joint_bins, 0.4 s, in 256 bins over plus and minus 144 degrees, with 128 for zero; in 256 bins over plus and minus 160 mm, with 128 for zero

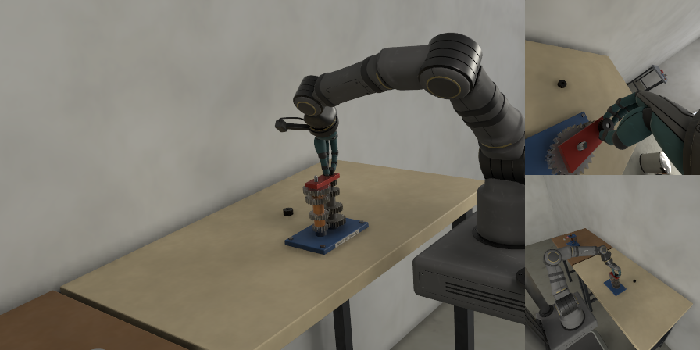R joints 90 -40 96 108 4 59 78, 449 61 153, 1 0 -100, 35 -94 0, 16, tips 12 24 104, 21 53 105, 5 53 105. Torso joints 541. Base. Camera -443 1202 624, 66 -69 -31, -74 -66 -11

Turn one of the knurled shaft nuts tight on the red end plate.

146 118 133 109 139 156 153 5 128 128 128 128 128 128 128 128 128 129 128 128 128
